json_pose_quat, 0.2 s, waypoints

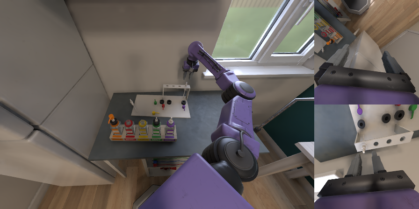R 513 -639 235, 14 -11 -98, 66 75 1, 31. L 379 249 534, 0 0 -100, 0 100 0, 94. Base. Head -38 46. Camera 114 -50 653, 55 -43 -72, -61 -79 0
{"right": {"position": [0.513, -0.639, 0.235], "rotation": [0.087, 0.352, 0.932, -0.028], "gripper": 0.031}, "left": {"position": [0.379, 0.249, 0.534], "rotation": [0.001, 0.000, 1.000, 0.000], "gripper": 0.094}, "base": [0.000, 0.000, 0.000], "head": [-0.661, 0.804]}

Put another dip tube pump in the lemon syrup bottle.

{"right": {"position": [0.522, -0.664, 0.214], "rotation": [0.099, 0.344, 0.933, -0.034]}, "left": {"position": [0.379, 0.250, 0.534]}}
